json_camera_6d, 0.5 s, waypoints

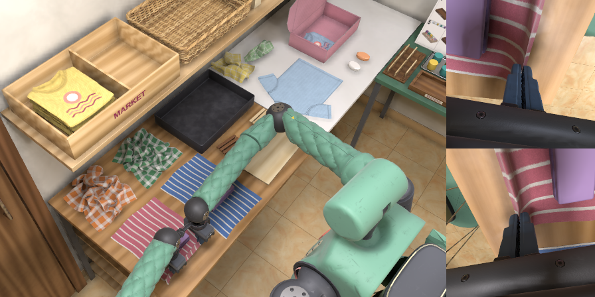R -85 347 1773, 3 65 76, -76 -48 43, 2. L -182 439 1698, 2 65 76, 77 47 -42, 2. Base. Camera 2474, 4 -61 -80
{"right": {"position": [-0.085, 0.347, 1.773], "rotation": [-0.644, 0.595, -0.481, -0.764, -0.477, 0.434], "gripper": 0.002}, "left": {"position": [-0.182, 0.439, 1.698], "rotation": [0.635, -0.597, 0.490, 0.772, 0.475, -0.423], "gripper": 0.002}, "base": [0.000, 0.000, 0.000]}

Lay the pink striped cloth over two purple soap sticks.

{"right": {"position": [-0.121, 0.309, 1.772], "rotation": [-0.643, 0.594, -0.484, -0.730, -0.285, 0.621], "gripper": 0.001}, "left": {"position": [-0.217, 0.401, 1.697], "rotation": [0.636, -0.597, 0.490, 0.739, 0.285, -0.611], "gripper": 0.001}, "base": [0.000, 0.000, 0.000]}
